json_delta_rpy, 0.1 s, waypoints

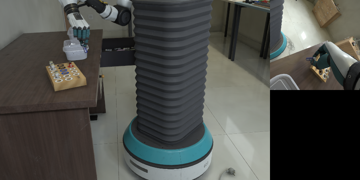R 430 -175 842, 7 -4 -100, 13 99 -3, 3, tips 17 34 124, 16 58 125, 7 45 63, -10 43 56, -22 42 51. Base. Camera 1106 797 1141, -65 -63 -42, -68 73 -3

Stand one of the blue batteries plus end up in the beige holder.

{"arm": {"position": {"x": 97.7, "y": 28.2, "z": 14.2}, "rotation": {"roll": 3.4, "pitch": -10.3, "yaw": 6.2}, "grip": 0.00, "thumb": {"thumb_x": 1.0, "thumb_y": 11.1, "thumb_z": -3.6}, "index": {"index_x": 1.3, "index_y": -10.5, "index_z": -3.8}, "middle": {"middle_x": 0.0, "middle_y": 0.0, "middle_z": -0.2}, "ring": {"ring_x": 0.1, "ring_y": -0.8, "ring_z": 1.5}, "little": {"little_x": 0.7, "little_y": -0.4, "little_z": 1.0}}, "base": {"forward": -0.1, "left": 0.1, "turn_left": 0.0}}
